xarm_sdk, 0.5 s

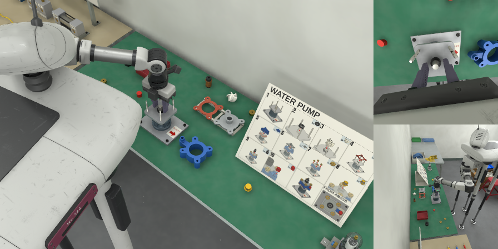R 622 19 108, 0 1 -100, -11 -99 -1, 35. Base. Camera -206 -543 1250, 55 30 -78, 47 -88 -1
arm.set_servo_cartesian([621.8, 19.1, 108.5, -179.7, 0.3, -6.2])
arm.set_gripper_position(274)
base.move(0.0, 0.0, 0.0)

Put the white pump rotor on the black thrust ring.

arm.set_servo_cartesian([636.5, 8.2, 167.5, -179.7, 0.3, -6.2])
arm.set_gripper_position(483)
base.move(-0.1, 0.0, 0.0)
